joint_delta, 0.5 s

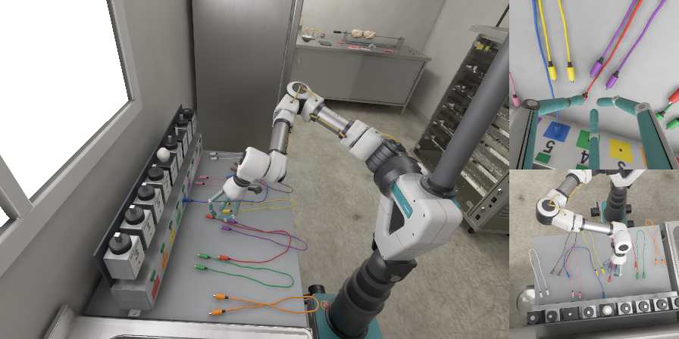R joints 115 38 -114 123 74 -75 13, 615 -120 59, 37 -9 -93, 27 96 2, 20, tips 0 -26 199, 12 5 200, -9 5 199. Torso joints 279. Base. Camera 533 520 781, -4 -79 -61, -100 -2 9

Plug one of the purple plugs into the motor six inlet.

R524486502578499495538499t500499501i498500500m500500500 T494 B500500500
